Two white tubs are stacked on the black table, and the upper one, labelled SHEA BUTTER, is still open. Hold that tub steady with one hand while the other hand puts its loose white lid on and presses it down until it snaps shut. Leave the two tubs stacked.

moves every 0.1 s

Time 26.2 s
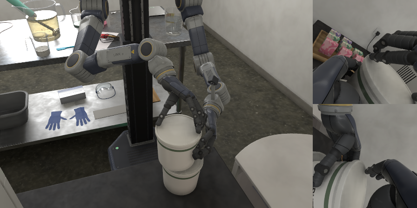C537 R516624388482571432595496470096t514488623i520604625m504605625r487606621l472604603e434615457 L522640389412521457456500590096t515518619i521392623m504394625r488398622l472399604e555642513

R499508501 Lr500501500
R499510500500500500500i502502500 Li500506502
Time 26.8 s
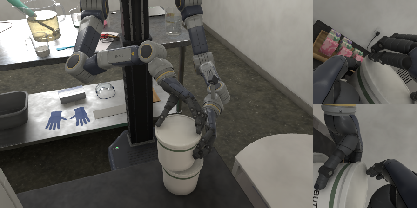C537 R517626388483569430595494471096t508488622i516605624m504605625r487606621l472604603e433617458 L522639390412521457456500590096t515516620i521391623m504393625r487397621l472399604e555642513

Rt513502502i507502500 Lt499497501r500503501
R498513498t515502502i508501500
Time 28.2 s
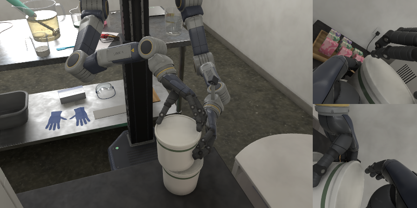C537 R517623388482571431595496470096t515488623i521605624m504606625r487606621l472604603e434614456 L522640390412521457456500590096t515517620i521392623m504394625r487398622l472400605e555642513

Rt499487494i500514492m500515491r500515491l500513490
Rt500480489i500523485m500518488r500518488l498520482
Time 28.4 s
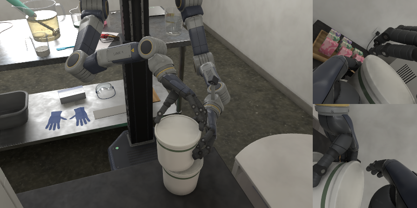C537 R517623388482571431595496470096t515483621i521611622m504612622r487612618l472609599e434614456 L522640390412521457456500590096t515517620i521392623m504394625r487398622l472400604e555642513

Rt497481486i500516488m500518486r500518486
Rt499488490i500512490m500511491 Lm500502500r500501500
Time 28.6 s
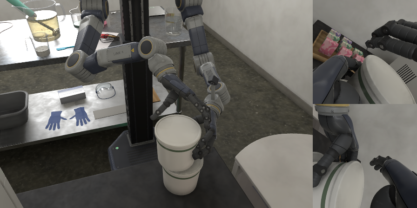C537 R517623388482571431595496470096t515469613i521625612m504624614r487624610l470622588e434614456 L522640390412521457456500590096t515517620i521393624m504394625r487398622l472400604e555642513

Rm500507494l499504495
Rt502498497
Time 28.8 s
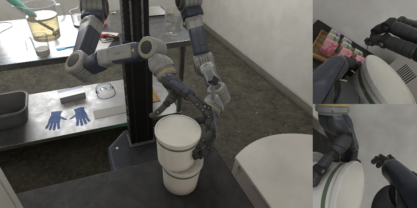C537 R517623388482571431595496470096t514465608i521629608m504630608r487630605l469625584e434614456 L522640390412521457456500590096t515517620i521393624m504394625r487398622l472400604e555642513

Rm500501499l500501499
R499502500r500501500 Lt499497500
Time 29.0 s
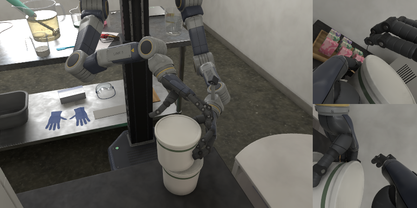C537 R517623388482571431595496470096t515464607i521630607m504631608r487630605l469625583e434614456 L522640390412521457456500590096t515517620i521393624m504394625r487398622l472400604e555642513

R497507497
R496512496500500501500
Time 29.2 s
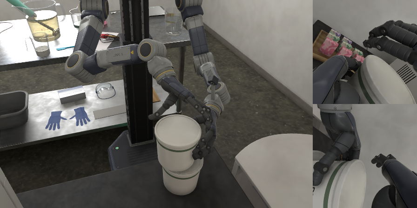C537 R516625386482571432595496470096t515464606i521630607m504630608r487631604l469625583e434615457 L522640389412521457456500590096t515517620i521393624m504394625r487398622l472400604e555642513

R498513498 Lt499495501
R499510500
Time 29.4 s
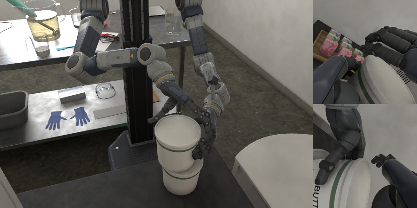C537 R516628386481571432595497470096t515464606i521630607m504630608r487631605l469625583e433616457 L522640389412521457456500590096t515517619i521393624m504394625r487398622l472400604e555642513

hold
hold
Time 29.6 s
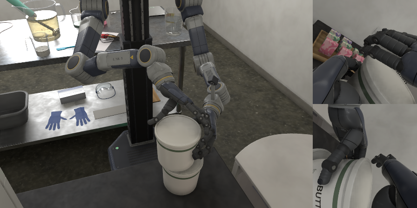C537 R515629386481570432595497470096t515464606i521630607m504630608r487631605l469625583e433617458 L522640389412521457456500590096t515517620i521393624m504394625r487398622l472400604e555642513

Rt500503504i500495504m500496504r500495504l501496505
Rt500511509i500488510m500488510r500487510l503490511
